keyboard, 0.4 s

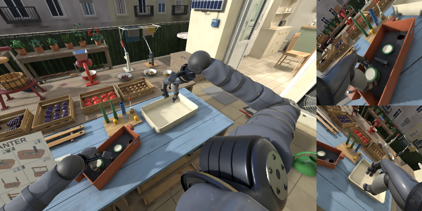R 55 343 459, 0 100 0, -64 0 76, 30, tips 15 24 125, 23 69 125, 6 69 125, -10 40 66, -22 39 59. L -294 587 261, 1 100 -1, 36 -1 -93, 42, tips 15 -16 124, 24 -73 125, 7 -74 125, -10 -43 56, -22 -42 51. Base. Head -46 40. Camera 680, 0 65 76, 100 0 0

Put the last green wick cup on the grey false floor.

L> f26 x15
